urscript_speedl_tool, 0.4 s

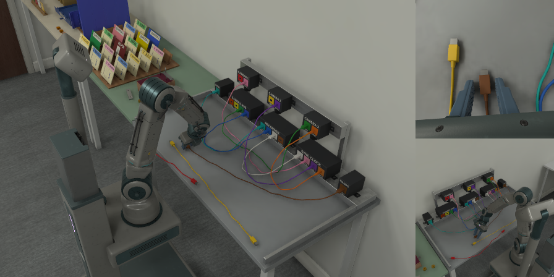R -116 1264 1576, -29 87 41, 82 0 58, 30. Base. Camera 1279, -1 62 79, 100 2 0

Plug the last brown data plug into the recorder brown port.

speedl(in_tool([-0.001, -0.001, 0.001, 0.01, -0.01, 0.01]), a=5)
rq_move(254)
set_base([0.000, 0.000, 0.000])
